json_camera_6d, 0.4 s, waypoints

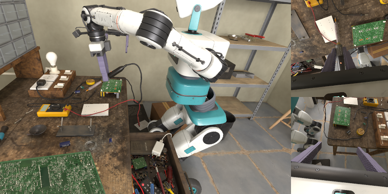R -200 -321 1123, -4 99 -12, -99 -5 -10, 126. L -180 -93 755, 7 84 54, -1 -54 84, 24. Base. Camera 486, 9 -85 -51
{"right": {"position": [-0.200, -0.321, 1.123], "rotation": [0.106, -0.115, -0.988, -0.994, -0.048, -0.101], "gripper": 0.126}, "left": {"position": [-0.180, -0.093, 0.755], "rotation": [-0.997, 0.067, 0.028, -0.013, -0.542, 0.841], "gripper": 0.024}, "base": [0.000, 0.000, 0.000]}

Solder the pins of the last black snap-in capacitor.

{"right": {"position": [-0.200, -0.321, 1.123], "rotation": [0.106, -0.115, -0.988, -0.994, -0.048, -0.101], "gripper": 0.126}, "left": {"position": [-0.158, -0.049, 0.668], "rotation": [-0.978, 0.206, -0.022, -0.132, -0.539, 0.832], "gripper": 0.012}, "base": [0.000, 0.000, 0.000]}
